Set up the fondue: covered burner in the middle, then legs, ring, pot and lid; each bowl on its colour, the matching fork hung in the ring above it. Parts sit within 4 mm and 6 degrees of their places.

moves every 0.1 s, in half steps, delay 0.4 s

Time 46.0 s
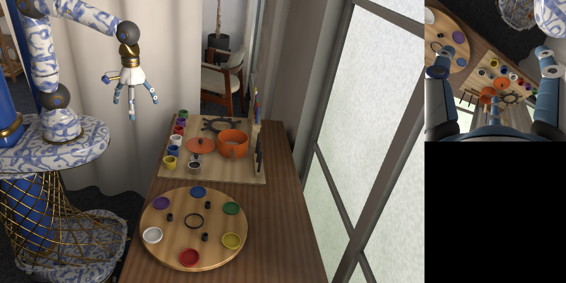C533 R438627501501600500490500600142t500418647i571541647m429541647e360549519

hold
R504504501t500506500i495497500m505497500
R509512502t500512500i490494500m510494500
R509512502t500511500i490494500m510494500
R504506499t500509499i491495499m509495499
Rt500506500i491495500m509495500
R500500500t500505500i490495500m510495500
Rt500506500i490494500m510494500
Rt500507500i490494500m510494500
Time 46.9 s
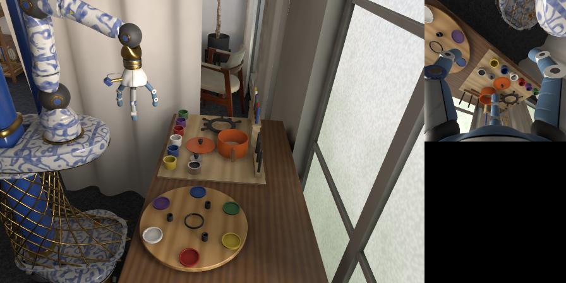C533 R439629501500600500490500600122t500431647i559534647m441534647e362549520

R500498500t500508500i490494500m510494500
R500490500t500508500i491495500m509495500e500490500
R500474500t500508500i496498500m504498500e500474500
R500458500t500508500i497498500m503498500e500460500
R500452500t500509500i498499500m502499500e500456500
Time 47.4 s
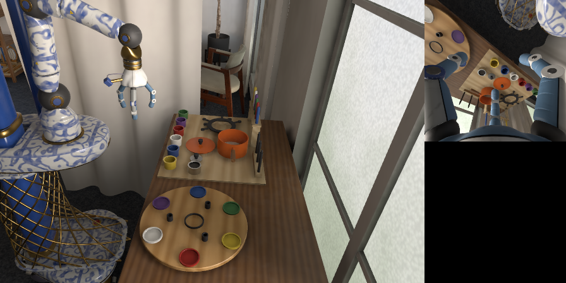C533 R439628501501600500490500600093t500441647i545526647m455526647e362549520

R500454500t500502500i492495499m508495499e500456500
R500464500t500518497i473484492m527484492e502458502
R500480500t500502500i498499500m502499500e502474502
Ri507504501m493504501
Rt500494501
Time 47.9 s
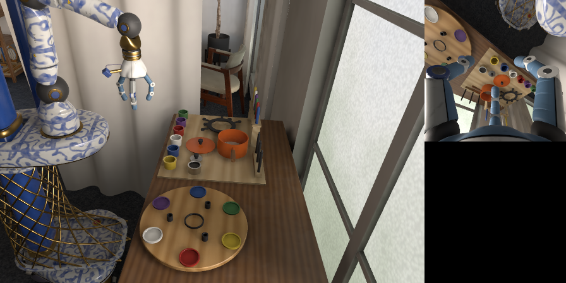C533 R439618501501600500490500600075t500453647i539522647m461522647e362539520

hold
hold
R500500500
B504500498
B511498493
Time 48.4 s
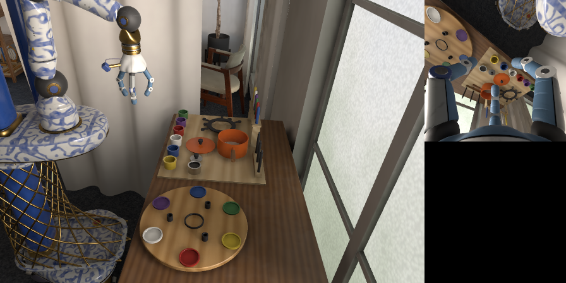C533 R439616501501600500490500600072t500455647i538522646m462522646e362536520

B521497486
B530495481
B537495477
B540494474
B541493473
B541493473
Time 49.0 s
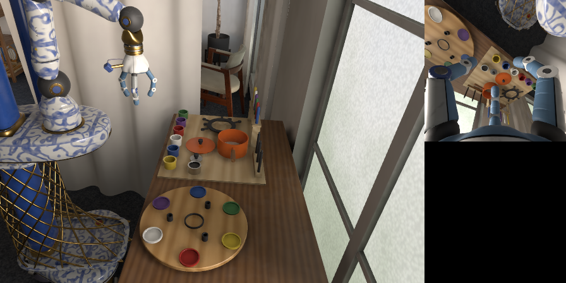C533 R444616498501600500493500600073t500455647i539522646m461522646e370536519

B538494475
B533495479
B525496485
B516498490
hold
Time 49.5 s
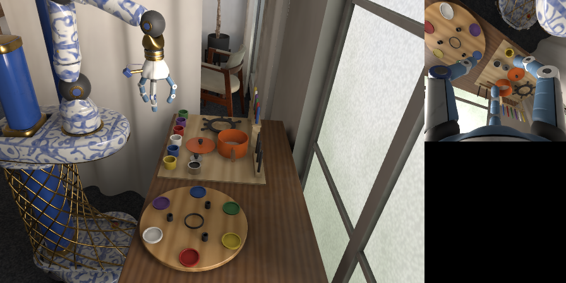C533 R463616486501600500502500600073t500455647i539522646m461522646e391536515

hold
hold
hold
hold
hold
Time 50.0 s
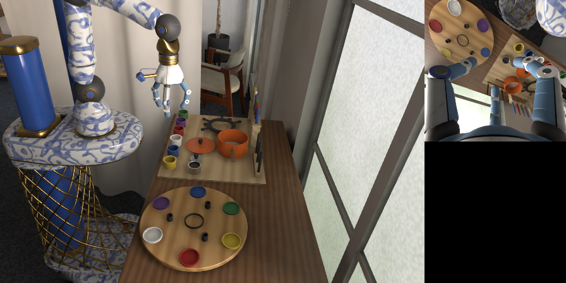C533 R471616481500600500506500600073t500455647i539522646m461522646e398536513

hold
R504504500
R517516506496504500500
R540540514489512500500
R562574525485520500500e571508527
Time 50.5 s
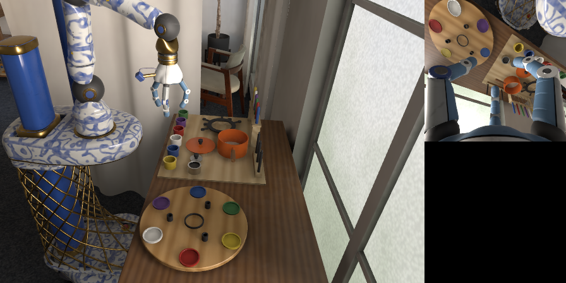C533 R471616481501600500506500600073t500455647i539522646m461522646e397536513

R577610536482524499500e594518529
R577644547486528497500e610530523
R566672558491530495500e619542513
R548688567500532494500e620552499
R526684576510532494500e611558486
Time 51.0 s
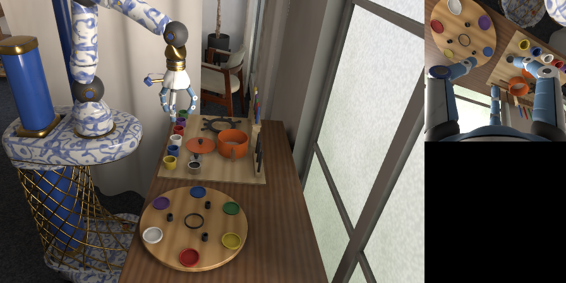C533 R480628485500600492516508598073t500455647i539522646m461522646e412538518

R507666581517532495500e596560477
R494632576517528495500e571552474
R490592560516522496500e548540474
R492548533510514498500e525522481
R496516512506506498500
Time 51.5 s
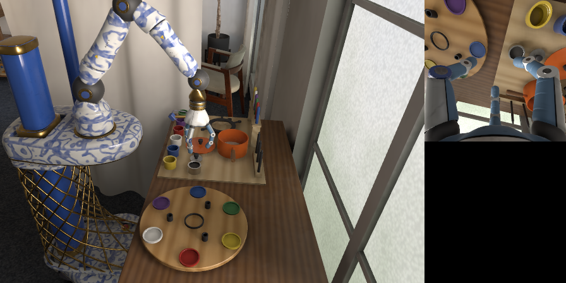C533 R494673502499600491543509590073t500455647i539522646m461522646e442552518

hold
hold
R500500500
R500506500
R501524497
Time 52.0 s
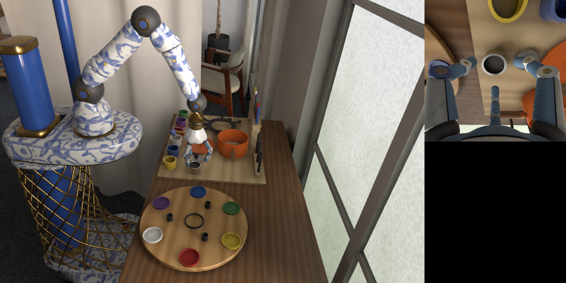C533 R492690512500600500555500583073t500455647i539522646m461522646e449558515

R502542495t500504500i497498500m503498500
R500548496t500510500i492495500m508495500
R499540498t500512500i490494500m510494500
R500520500t500512500i490494500m510494500
Rt500512500i489494500m511494500
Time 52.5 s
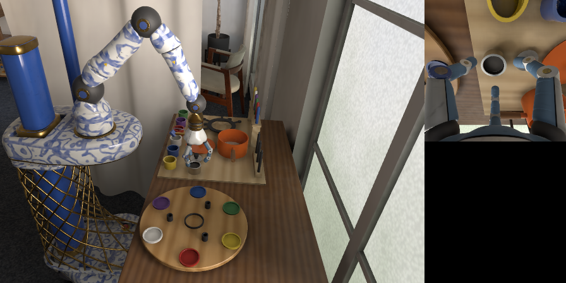C533 R492693512500600500555500583073t500455647i539522646m461522646e452561514

R500500500t500503499i496498499m503498499
Rt500507497i490494496m510494496
Rt500511495i484490493m516490493
Rt500513495i484490493
R499494496m516492494
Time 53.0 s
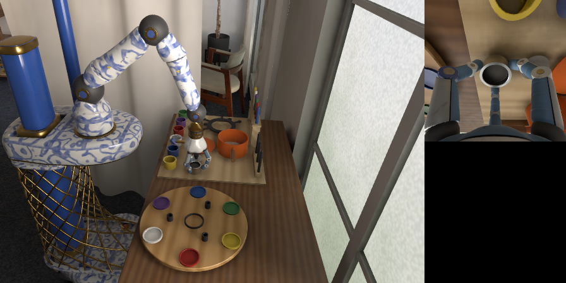C533 R492699512500600500555500583052t500468648i530518648m470517648e456564514

R498480484t500512496
R499468466
R501466437
R500472414
R499480399
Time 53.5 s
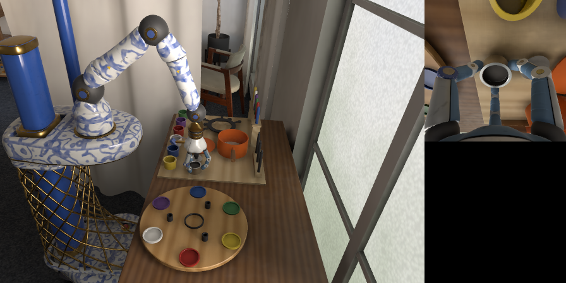C533 R492699511500600500555500584050t500468646i529517646m471516646e455563513

R497486396
R499490395
R499492395
R501494394
R502496396
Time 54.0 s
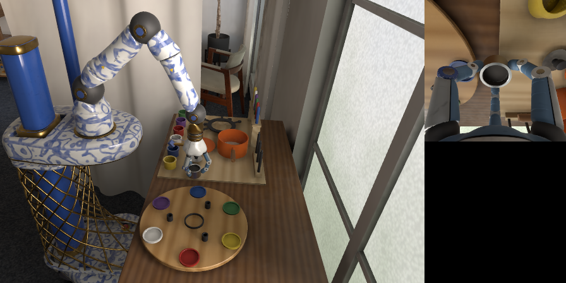C533 R492692491500600500555500583050t500468646i529517646m471517646e449561499

R503502393
R508506396
R511512399
R513518409e509544458
R512520428
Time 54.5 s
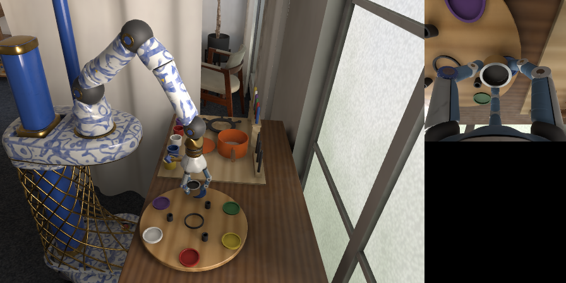C533 R492691463500600500555500584050t500468646i529517646m471517646e447565484

R510514451
R506506476
hold
hold
hold
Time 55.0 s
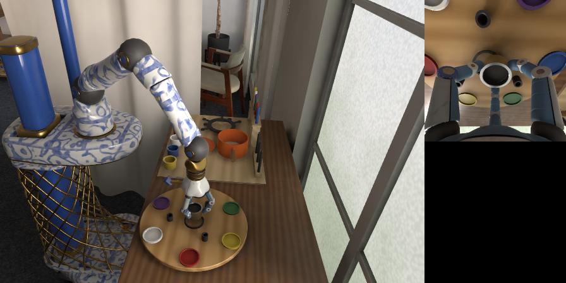C533 R495695440500600500555500584050t500468646i529517646m471517646e448575473

hold
R498498501
R496498500
R494498500
R496500500
R498502501
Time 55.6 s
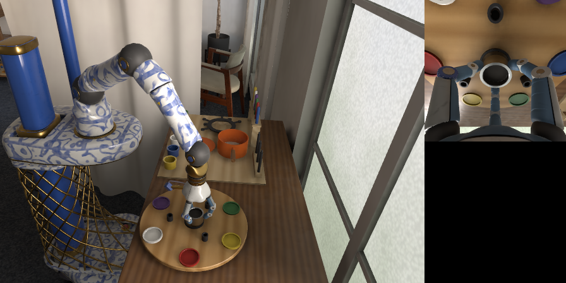C533 R496695438500600500555500583050t500468646i529517646m471517646e448576473

R500504500
R500506500
R500506500
R500506500
hold
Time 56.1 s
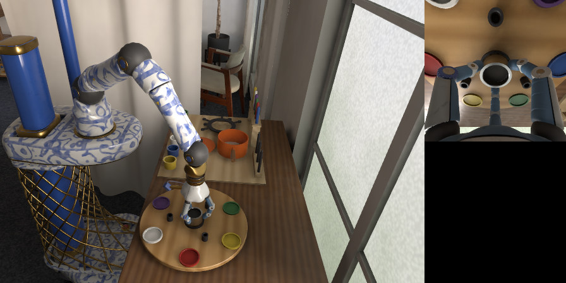C533 R495696438500600500555500583050t500468646i529517646m471517646e448576472

hold
hold
R500500500t500507498i489494497m511494497
Rt500502499i497499499m503499499
Rt500499500i501500500m499500500
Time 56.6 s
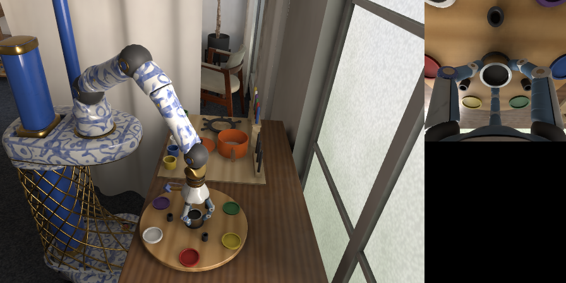C533 R495697438500600500555500583051t500467646i530517646m471517646e448577472

Rt500499500i501501500m499501500
Rt500498500i501501500m498501500
Rt500498500i502501500m498501500
Rt500498500i502501500m498501500
Rt500498500
R498492501t500496500i502501500m497502500
R499472503t500492500i506504500m493504500
R499452513
R499446539500502500500t500495500
R499452567500508500500t500505500i495497500m505497500
R499466589501516502500t500512500i490494500m510494500
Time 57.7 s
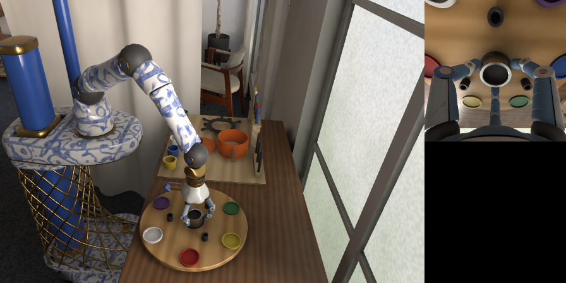C533 R495695438500600500555500583063t500460646i534520646m465520647e448575473

R500480601501520502500i490494500m510494500
R500490608501522502500t500512500i490494500m511494500
R499496610500522500500t500502499i497498499m504498499
R499500610500522500500t500500501i499500500m501500500
R499500610503520501500t500503500i497498500m503498500
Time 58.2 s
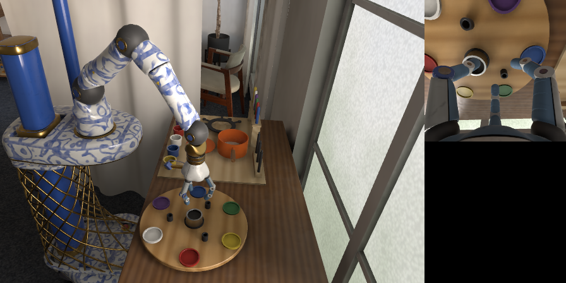C533 R494684456500600499563500578054t500466646i530518647m469518647e445563485

R499500610503520501500t500505499i495497499m506497499
R499502610500520500500t500501500i500500501m500499500
R500504608500520500500t500500501i500500501m500499500
R500506608500520500500t500504499i494497498m505497498
R500508608502520499500t500502500i498499500m501500500
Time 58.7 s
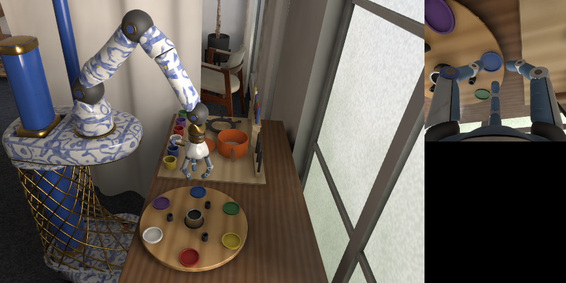C533 R494684486500600500577500564040t500472646i525514646m476514646e446557502

R501512610502518499500t500505498i493496497m506497498
R498520604501514502500t500499501i502501501m498501501
R498526593501510502500
R498528572
R500524548
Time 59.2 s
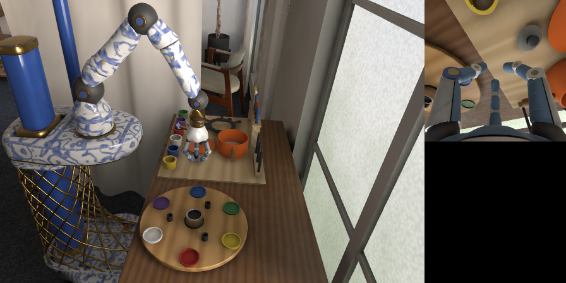C533 R494686514500600500587500549033t500475646i521512646m479512645e448556519

R501514523
R501504508
hold
R499500498
hold
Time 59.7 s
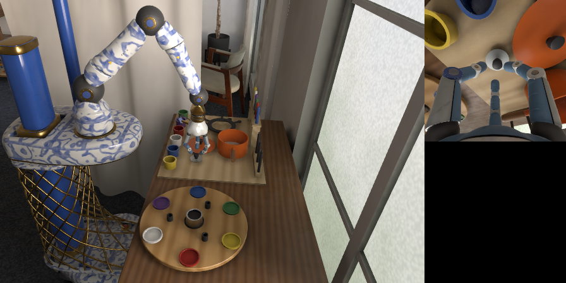C533 R494692531499600500589501545036t500474647i523513647m477513646e451560529

hold
R500510500
R501524502t500502500i499499500
R501530502t500506500i496497500m504498501
R498528501
R498520501t500506500i496498500m504498500
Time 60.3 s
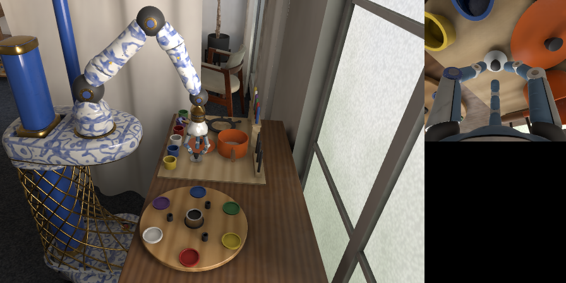C533 R494693531500600500589500545037t500474647i523513647m477513646e452561529

Rt500506500i496498500m505497500
Rt500505500i496498500m505497500
Rt500506500i496498500m505497500
Rt500506500i496497500m505497500
Rt500502499i498499499m503498499
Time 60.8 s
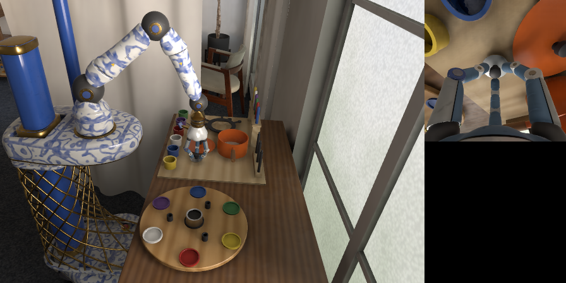C533 R493699532499600500589501545026t500480647i519511647m481511647e455565529

Rt500506496i491495495m509495495
R499488487t500511493i485491491m515491490
R499472470t500513493i483490490m517490489
R500464442i484491491m517491490e482474471
R502466413
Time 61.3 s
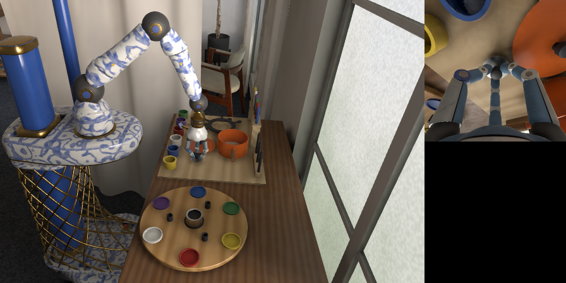C533 R493699532500600500589500545018t500485648i516509647m484509648e455565529

R502470396
R501474390m516491491
R502474385
R502478387
R502480387
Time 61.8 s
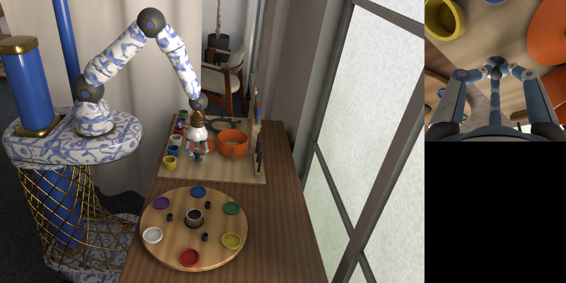C533 R494692517500600500589500545016t500486646i515509646m486508646e451559519

R502482387
R502480385
R502482385
R502484387
R503488384
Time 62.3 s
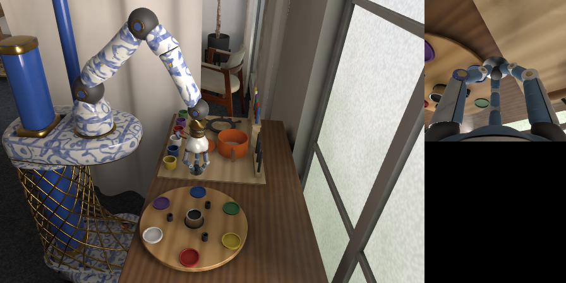C533 R494686488500600500589500545016t500486646i515509646m486508646e448559502

R503500389
R503510389
R502516407
R502518428499500498500
R501512459
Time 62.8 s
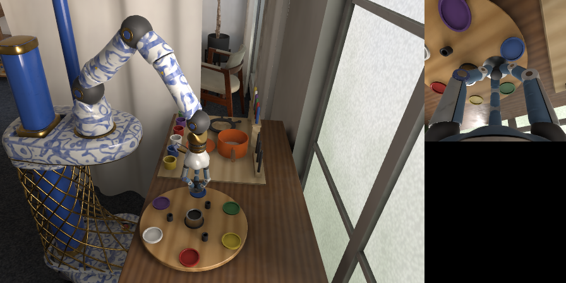C533 R495682457499600500589500545016t500486646i515509646m486508646e447563487

hold
R499500498
hold
hold
R497502499
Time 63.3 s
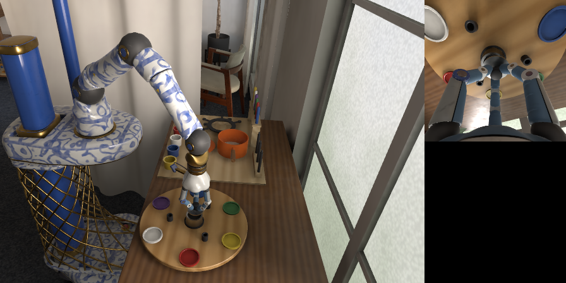C533 R495686438500600500589500545016t500486646i515509646m486508646e448570478

R493504499
R493506499
R496508500
R500510500
R500510500
R500508500
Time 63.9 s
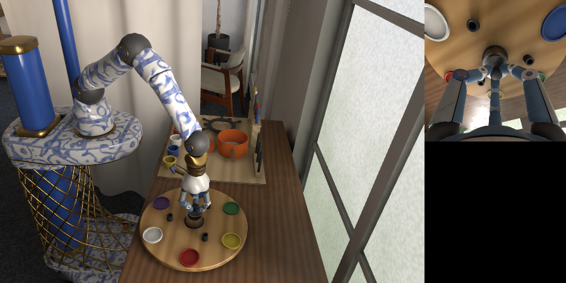C533 R495686438500600500589500545016t500486646i515509646m486508646e447570477

R500508500
R500506500
hold
hold
R501500502
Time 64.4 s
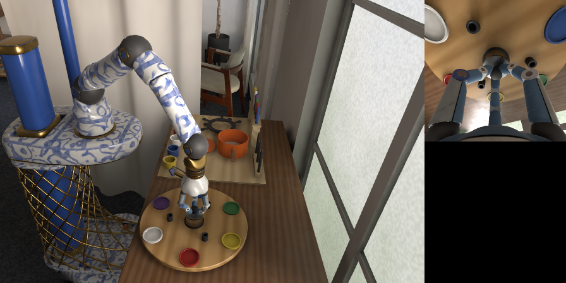C533 R494689438500600500589500545016t500486646i515509646m486508646e448572477

hold
R500500500
Rt500510495i487493493m513494493
Rt500504499i495497498m505498498
Rt500499500i501500500m499500500
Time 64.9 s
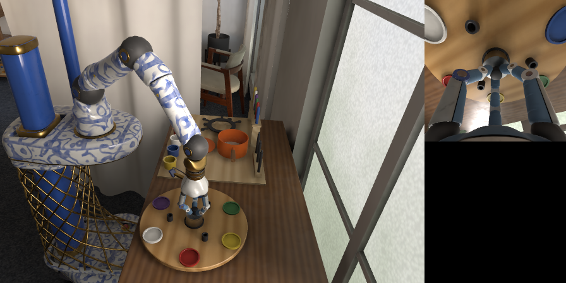C533 R494690438500600500589500545016t500486646i515509646m486508646e448572477

Rt500499500i501501500m499500500
Rt500498500i501501500m499501500
Rt500498500i502501500m499501500
Rt500497500m498501500
hold
Rt500498500
Rt500498500i499500500
R500498500t500497500i500501500m499501500
R501480504t500493500i504503500m495503500
R506458509i505503500
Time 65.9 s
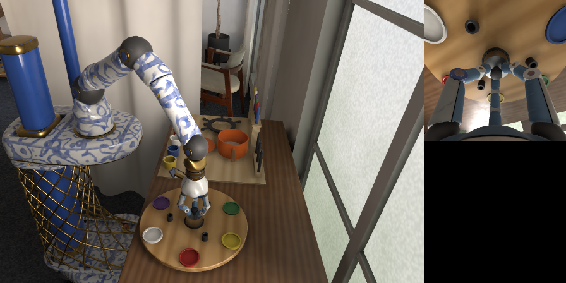C533 R494690438500600500589500545025t500481647i518510647m482510647e448572477

R524446527499496498500
R543448548500492496500t500503500i498498500m503499500
R559456567500486496500t500504499i496497499m505497499
R568466574500482494500t500502500i499499500m502499500
R572476579499478492500t500502499i498499499m503498499
R571480580498478490500t500507498i492496497m508496497
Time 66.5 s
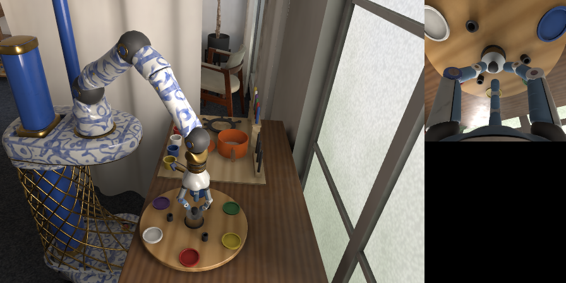C533 R498681442501600500588499547036t500474647i522513647m477513647e447567481

R571480581498478490500t500501500i499499500m502499500e519500542
R573480581499480492500t500504498i494496497m506496497
R573482581499480492500t500497502i503502502m496502502
R572484579497480493500t500498501
R573484581496480491500
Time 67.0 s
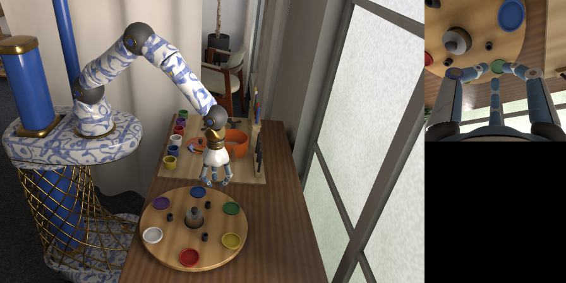C533 R516674462508600499578494562021t500481645i516509645m485509645e451565492

R573484581496480491500
R572484579496480491500
R575486580497480493500
R577490575497486493500
R576494571498490494500
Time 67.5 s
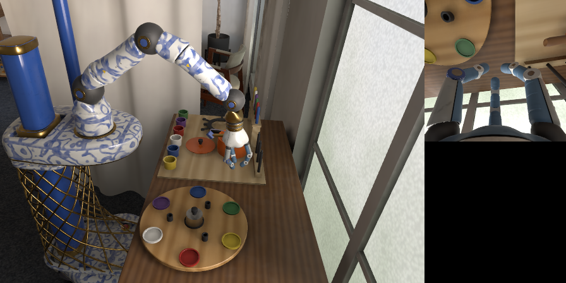C533 R535669484515599499565491575026t500478646i518511647m482510647e457568501

R563500556
R549504541
R528504521
hold
hold
